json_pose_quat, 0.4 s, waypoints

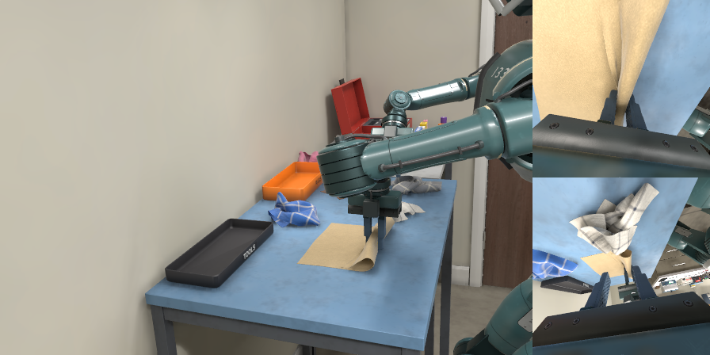R 370 -225 121, 0 67 -74, -100 1 1, 41. L 361 0 17, 1 0 -100, -100 2 -1, 16. Base. Camera 142 1076 499, 39 -88 -28, -92 -39 -7
{"right": {"position": [0.370, -0.225, 0.121], "rotation": [0.251, -0.657, 0.663, 0.254], "gripper": 0.041}, "left": {"position": [0.361, 0.000, 0.017], "rotation": [0.002, -0.701, 0.713, -0.002], "gripper": 0.016}, "base": [0.000, 0.000, 0.000]}

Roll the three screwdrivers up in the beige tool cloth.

{"left": {"position": [0.365, 0.001, 0.019], "rotation": [-0.042, -0.700, 0.712, 0.042], "gripper": 0.012}}
